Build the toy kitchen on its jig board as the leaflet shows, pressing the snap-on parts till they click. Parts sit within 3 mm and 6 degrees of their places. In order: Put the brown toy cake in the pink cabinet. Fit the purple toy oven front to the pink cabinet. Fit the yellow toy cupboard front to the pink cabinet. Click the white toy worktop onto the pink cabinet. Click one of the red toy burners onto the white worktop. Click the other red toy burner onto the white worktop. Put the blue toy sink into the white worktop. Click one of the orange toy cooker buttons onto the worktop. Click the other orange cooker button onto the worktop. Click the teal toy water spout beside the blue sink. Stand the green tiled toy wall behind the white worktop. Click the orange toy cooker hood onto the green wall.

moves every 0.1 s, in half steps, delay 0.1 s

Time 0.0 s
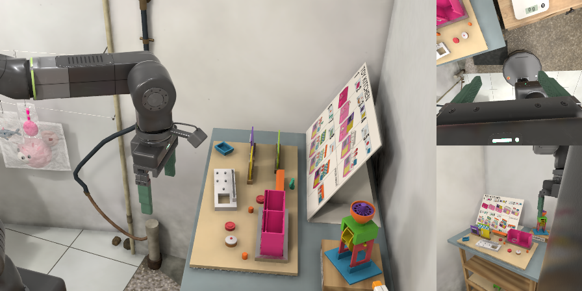C535 R473686477500600500471500404110e383608469

hold
B500503500
B500511500
R500500502 B499522500
B499533500
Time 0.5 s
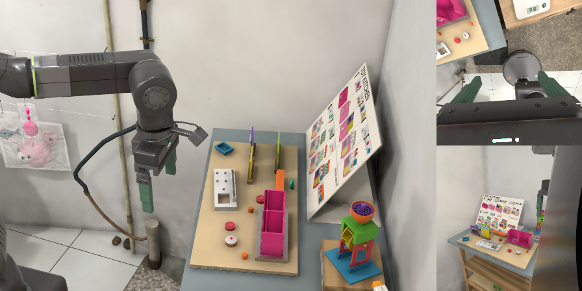C535 R474686479500600500470500404110e384608471

B498545502
B498556503
B500562497
B502566494
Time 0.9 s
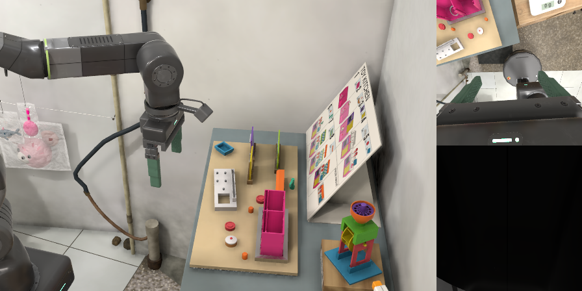C535 R477685500500600500471500404110e392609489

B499565499
B497563501
B496562501
R502502500 B496560500
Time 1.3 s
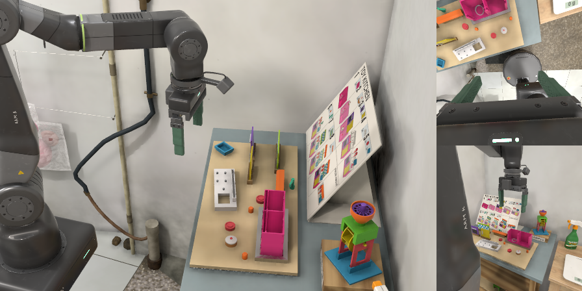C535 R487686527500600500471500404110e401609517

B497556500
B498550501
B498542501
B499533500
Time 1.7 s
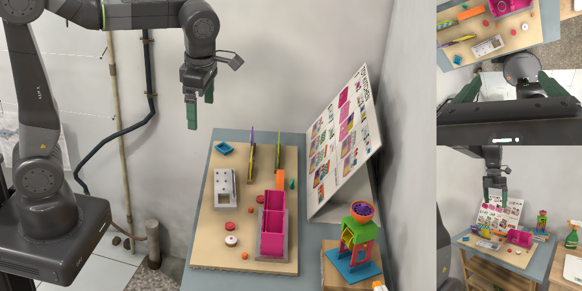C535 R493686550500600500471500404110e407609541

B499522500
B499513501
hold
hold
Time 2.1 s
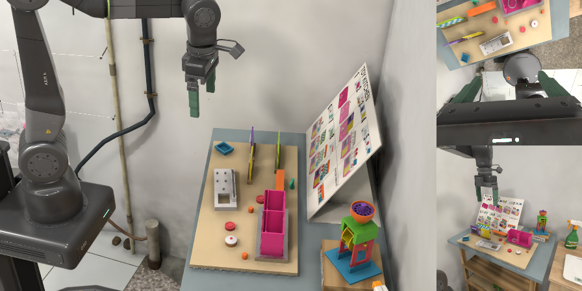C535 R493685559500600499471500404110e411609551

hold
hold
hold
R510524490500500500460
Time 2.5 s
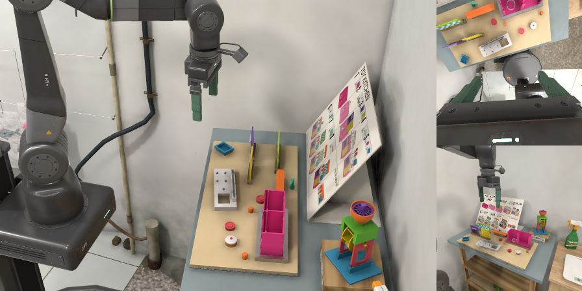C535 R495686557500600500470500404110e412609551

R515548476500498500460
R521568465500498502460
R524580460500498500460
R525590455498498500460
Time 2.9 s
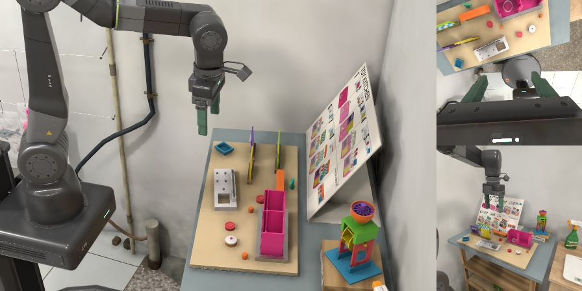C535 R497697550500600501471501404074e417610551

R524594453498498500474
R526596451500498500500
R528596451500496498500
R528594451
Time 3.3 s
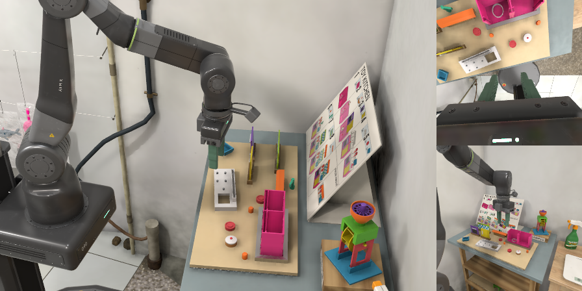C535 R502718540499600501473501404044e430612550

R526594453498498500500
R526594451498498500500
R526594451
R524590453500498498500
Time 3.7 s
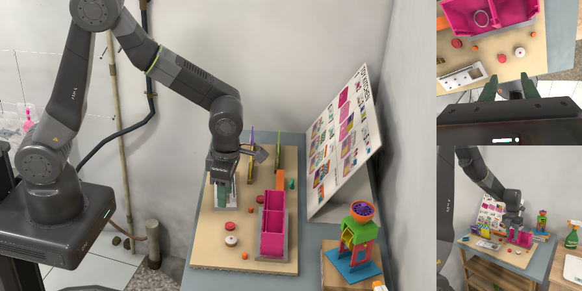C535 R507738529499600500475500403044e447619547

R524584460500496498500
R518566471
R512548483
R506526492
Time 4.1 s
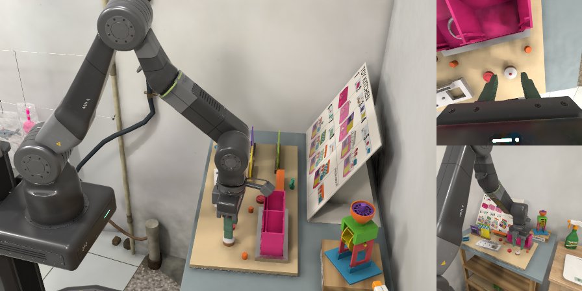C535 R510754521500600500477500403044e461627542

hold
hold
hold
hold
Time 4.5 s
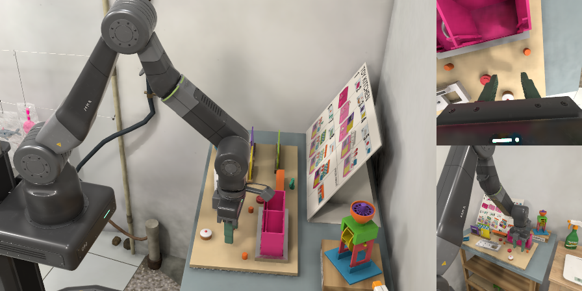C535 R511756520500600500477500403044e463629541

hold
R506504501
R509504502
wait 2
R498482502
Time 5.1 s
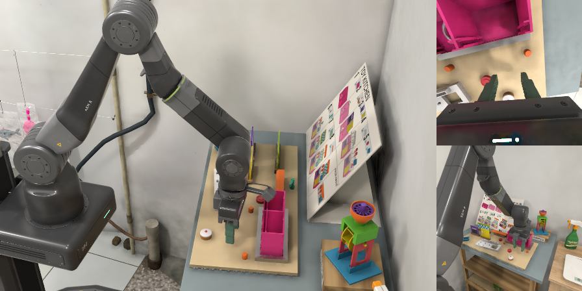C535 R511756520500600500477500403044e464629541

R489462507
R459460518
R434474525
R432502526
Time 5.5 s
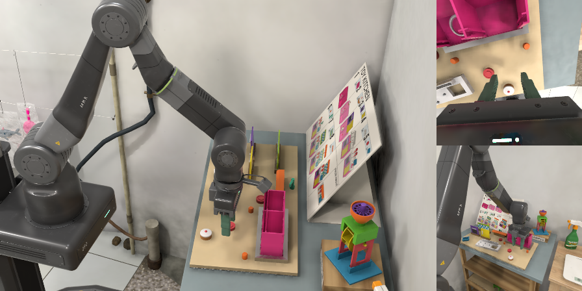C535 R507750522500600500477500403044e457624543

R447530520500500502500
R474542512
R495538505
R502524502
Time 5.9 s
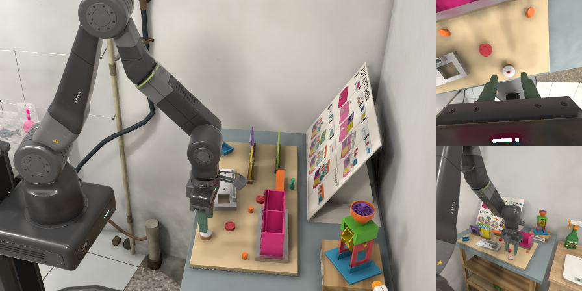C535 R495753526500600500477500403044e453622545

hold
hold
hold
R506516501
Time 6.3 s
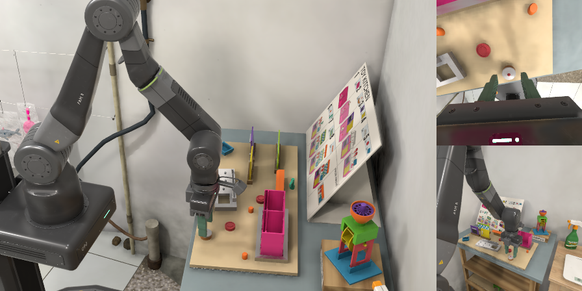C535 R495756526500600500477500403044e455623544

R507528503
R505530503
R502524502
R504516499
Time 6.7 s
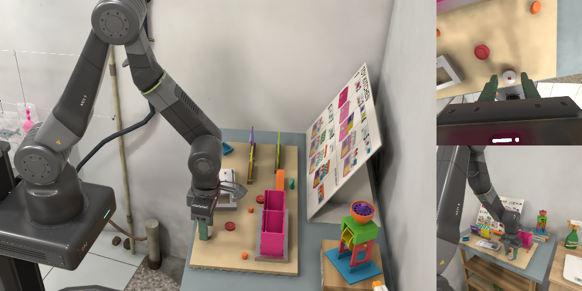C535 R495760526500600500477500403044e458625544

hold
hold
R502502502498500500460
R502502502498500500460
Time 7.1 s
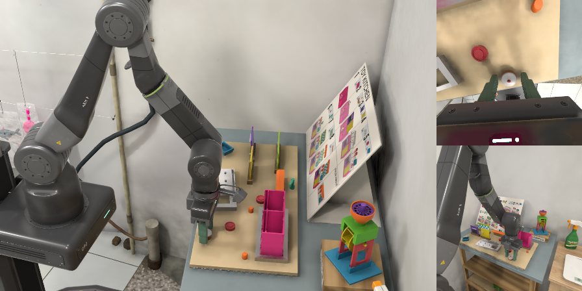C535 R495762526500600500477500403044e460626544

R504502501500500500460
R504502501
R504502501500500500460
R502502502500500500490
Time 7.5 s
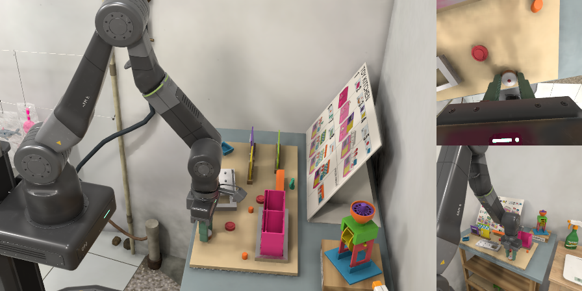C535 R495762526500600500477500403029e460626544

R502502502500500500490
R504502501500500500490
hold
hold
hold
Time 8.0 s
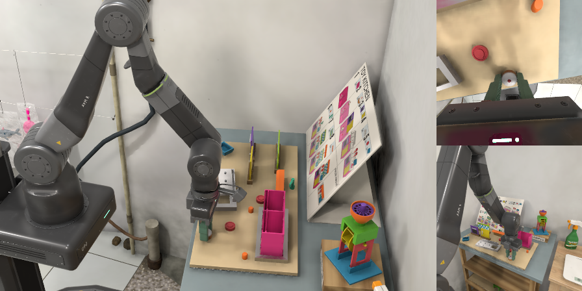C535 R495762526500600500477500403029e459626544

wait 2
R504482501
R504456501
R504432501
R511418502
R535420508
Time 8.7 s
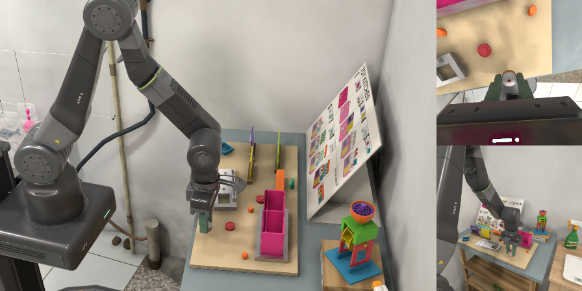C535 R495753526501600500477500403029e452622545

R563434516
R589460523
R602484526
R607496527
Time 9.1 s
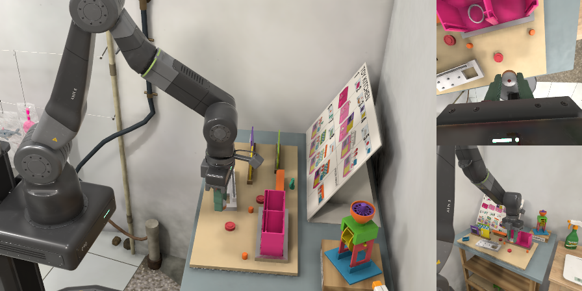C535 R506738529500600500477500403029e449620547

R607498527500500500500
R600498526
R591502522
R570508517
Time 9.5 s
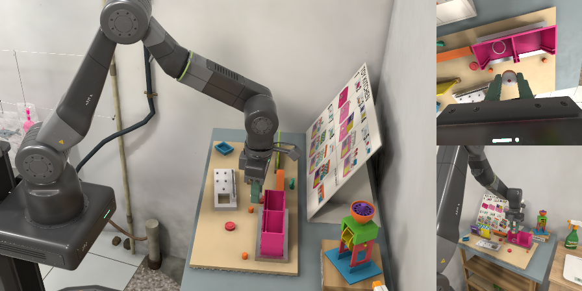C535 R528737534499600500477500403029e462628549

R548512512
R526510506
hold
hold
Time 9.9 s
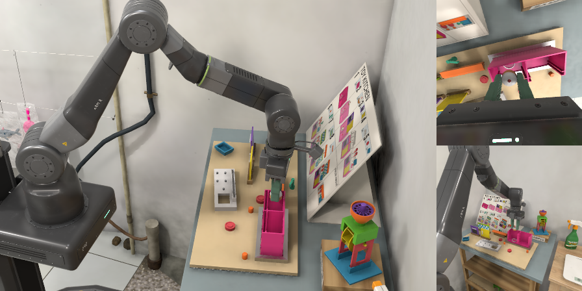C535 R539739537500600500477500403029e469633550

hold
R504522501
R504544501
R504564501
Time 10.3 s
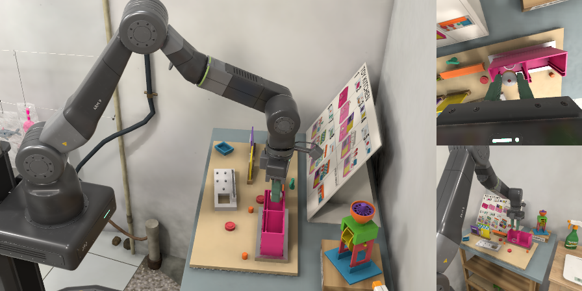C535 R539740537500600500477500403029e470634550

R504572501
R504568501
R505554503
R505536503
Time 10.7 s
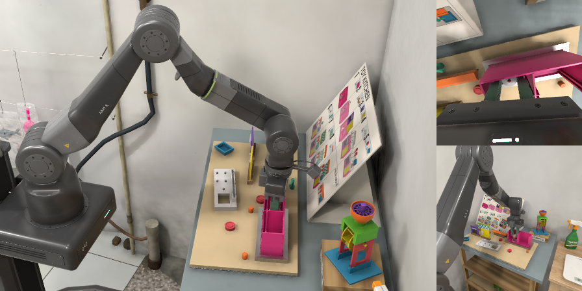C535 R539754537500600500477500403029e476639550

R504522501
R504516499
R504516499
hold
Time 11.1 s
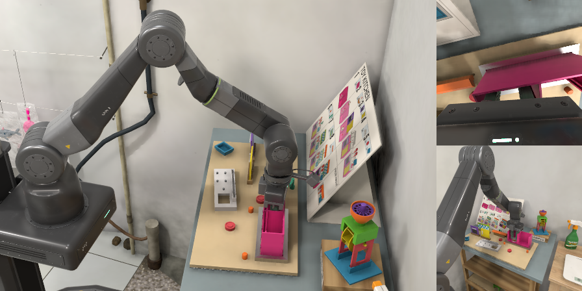C535 R539759537500600500477500403029e478642550

hold
hold
R504502501500500500510
R504504501500500500508
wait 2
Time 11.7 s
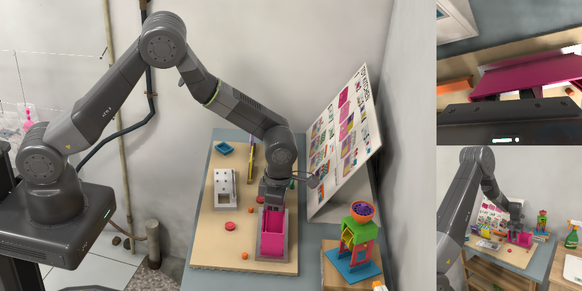C535 R539760537500600500477500403029e479642550

hold
hold
hold
hold
R504480501
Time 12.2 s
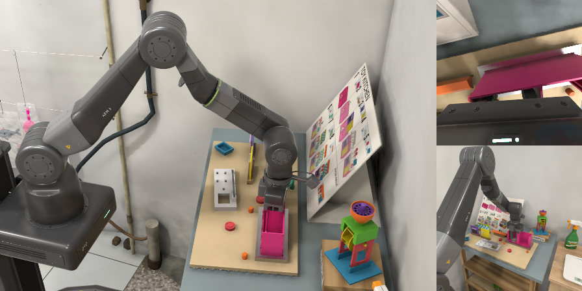C535 R539761537500600500477500403037e479642550

R504454501
R504430501
R505414503
R505402503500498502500
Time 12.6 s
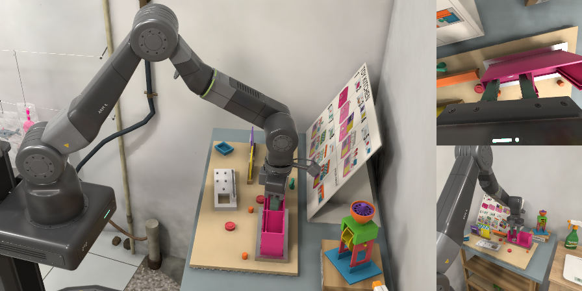C535 R539749537500600500477500403037e475638550

R504400507500496502483
R501420522500486500500
R499446541498474500500
R498478554498466502500
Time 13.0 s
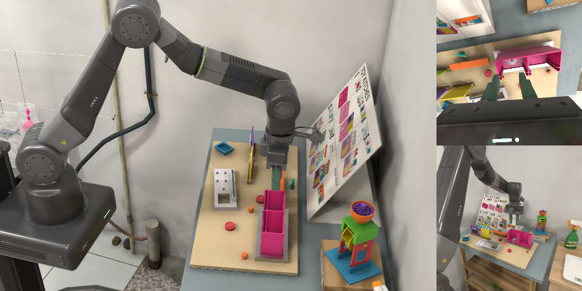C535 R538729540500600500484500401035e465630551

R497500560500464502500
R497512560500464500500
R497514558500464500500
R495514559500464500500
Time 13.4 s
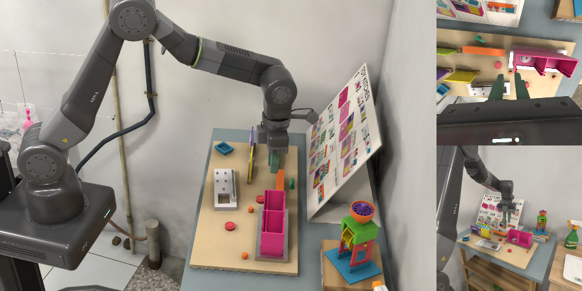C535 R537728553500600499511499401020e463629556

R495514561500462500500
R495512561500462500500
R497514558500464502500
R497514558500464502500
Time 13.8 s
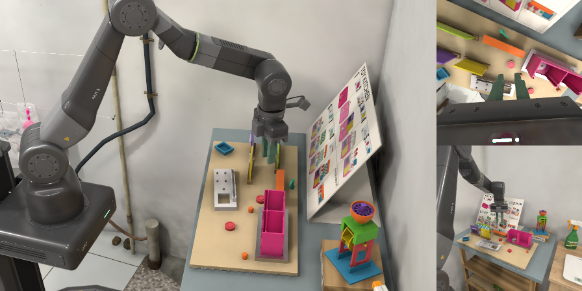C535 R535731565500600499539499408020e462629562

R497514560502464500500
R495512559502464500500
R495512559500464500500
R497512558500462500500
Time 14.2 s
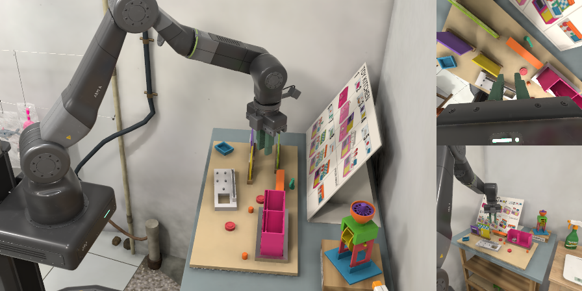C535 R533733578500600500562500422020e461629568

R497514558500462500500
R497514558500464500500
R495514561500464500500
R495512559500464500500
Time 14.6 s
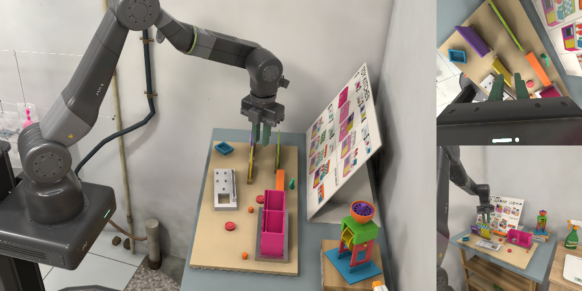C535 R532736591500600499582499442020e461631574

R495512559500464500500
R495512559500464500500
R497514558500464502500
R496514556500466502500
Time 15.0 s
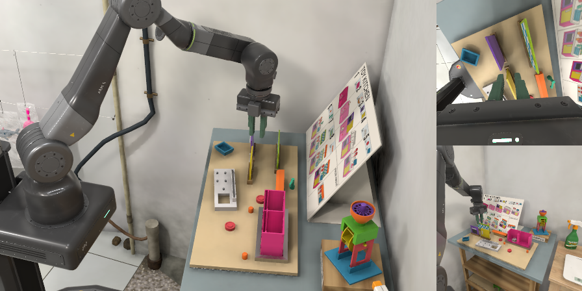C535 R530738603501600499594499467020e461633580

R497516550500468500500
R498518537502476500500
R500520527502484500500
R501514514500492500500
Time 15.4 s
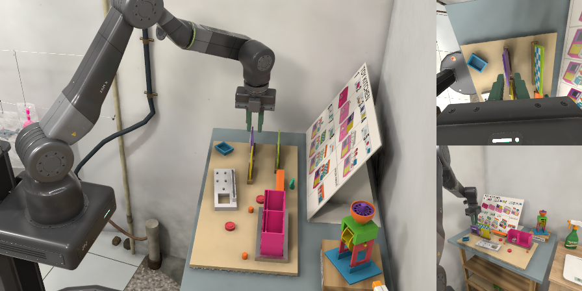C535 R528741613500600500599500487020e461635585

hold
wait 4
R504502499
hold
hold
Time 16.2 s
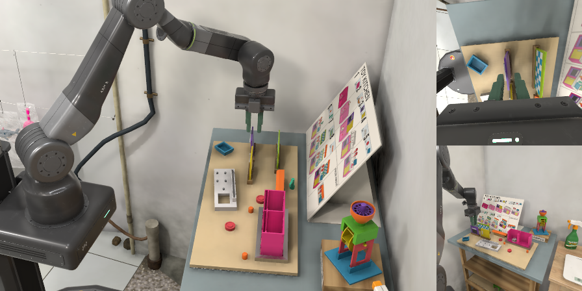C535 R528742614500600500599500490020e461636586

hold
R502516502
R502528502
R502530502
R504524501
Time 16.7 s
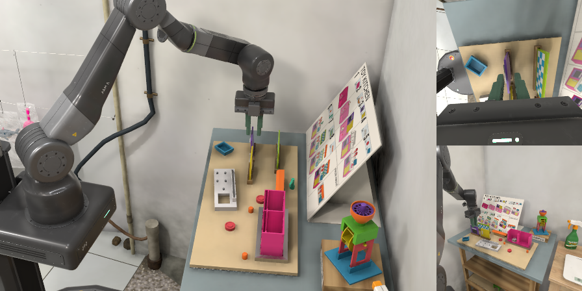C535 R528745614500600500599500490020e462637587

R504514499
R502506500
hold
R502502502500500500480
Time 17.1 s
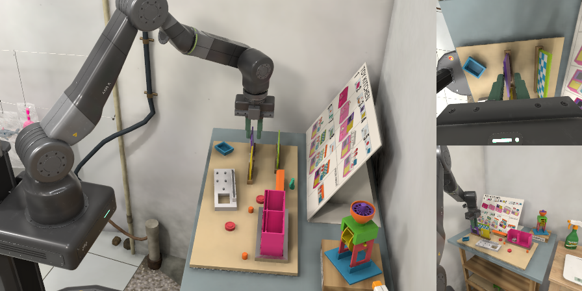C535 R528748614500600500599500490020e463638588

hold
hold
hold
hold
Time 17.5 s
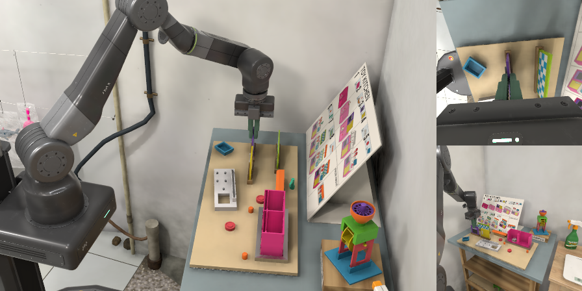C535 R528748614500600500599500490003e463638588

hold
R504482499
R504456499
R504430499
R503414497
R504408483
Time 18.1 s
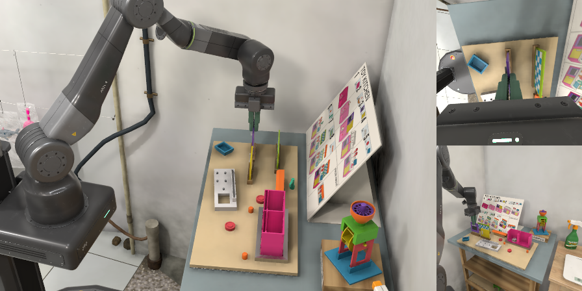C535 R528738614501600500599499490003e460634586

R506416462500500502500
R509448432
R510480408
R509498397
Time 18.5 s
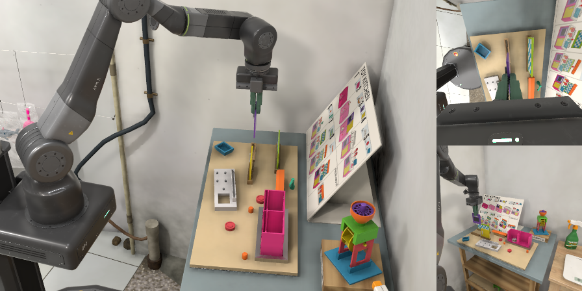C535 R529721605500600500599500490003e455628578

R511502395
R511506395
R511506397
R509506397
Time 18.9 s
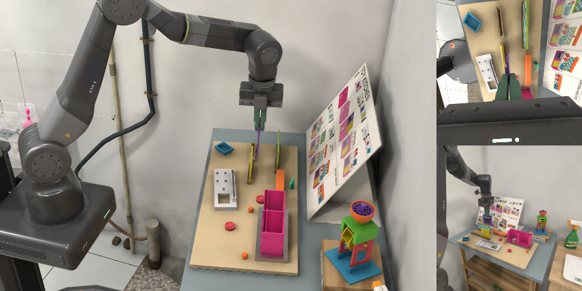C535 R530721582500600500599500490003e455625568

R509508395
R511508395
R511506397
R511506403
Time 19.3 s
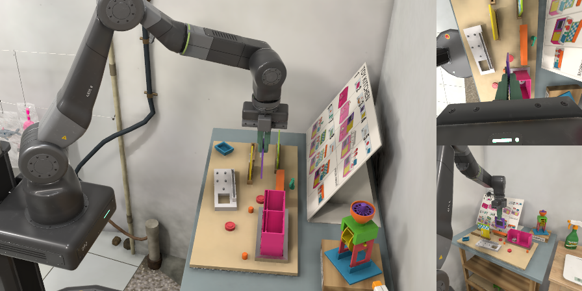C535 R531722559500600501599500490003e456624559

R509508412
R510512434
R509516459
R506512482
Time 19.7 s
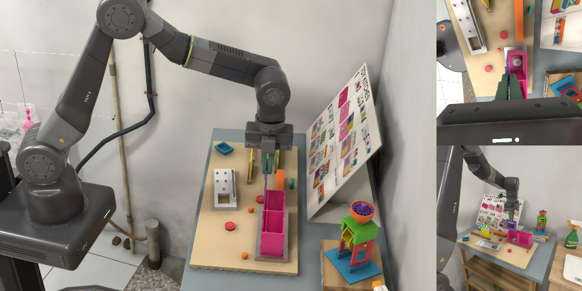C535 R532724540500600501599500490003e458625551

hold
hold
R504502501
hold
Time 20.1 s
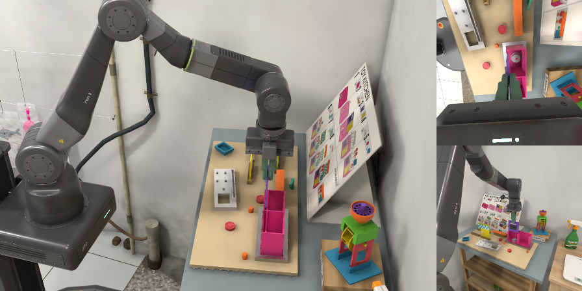C535 R533725537500600500599500490003e459626550

hold
hold
R507502503
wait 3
R502504502
R502508502
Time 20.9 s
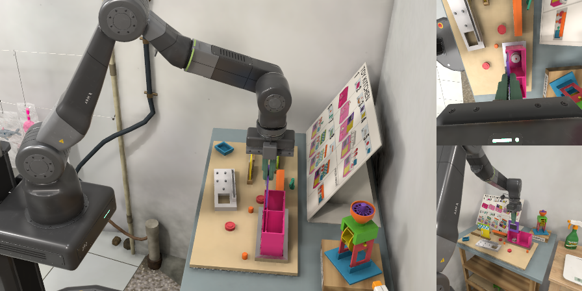C535 R533725538500600500599500490003e459626550

R505512503
R505512503
R504512501
R504510501
